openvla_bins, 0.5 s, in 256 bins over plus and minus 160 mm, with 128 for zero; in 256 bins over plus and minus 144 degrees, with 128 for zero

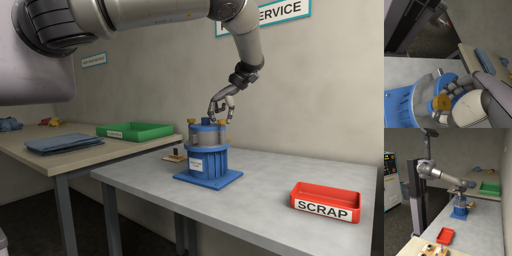R 95 -23 717, 6 99 15, -98 3 19, 22, tips 13 22 104, 21 56 106, 5 57 105, -8 34 50. Base. Camera 292, -5 -99 -15

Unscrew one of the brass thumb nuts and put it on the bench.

128 128 128 125 72 119 23 128 128 128 128 128 128 127 128 128 128 129 126 128 128 128
